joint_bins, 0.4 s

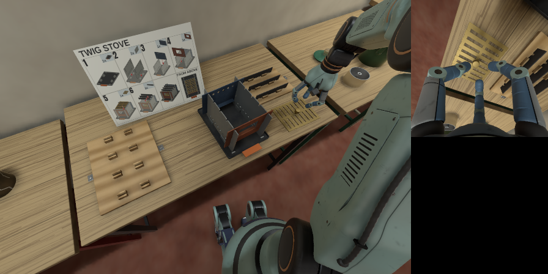R joints 29 24 93 8 56 -52, 436 -236 94, -1 4 -100, 95 31 0, 38, tips 0 -27 146, 23 13 147, -23 13 146. Torso joints 197. Camera 41 202 615, 47 -6 -88, -12 -99 0

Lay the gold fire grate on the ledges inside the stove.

130 141 125 125 114 128 68 128 128 128 128 128 128 128 128 128 128
